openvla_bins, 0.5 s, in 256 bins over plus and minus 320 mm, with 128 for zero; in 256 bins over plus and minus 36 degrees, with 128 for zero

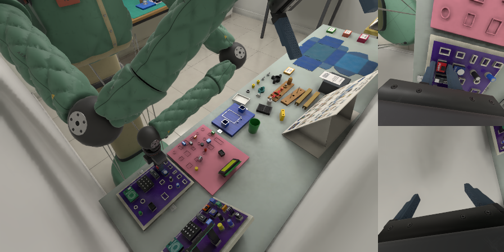R 200 -139 308, 31 95 -8, -28 17 94, 110. L -138 178 949, 6 65 76, 69 52 -50, 28. Camera 1649, -6 -65 -76

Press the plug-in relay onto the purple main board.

128 128 128 128 128 128 255 137 118 124 128 129 129 66
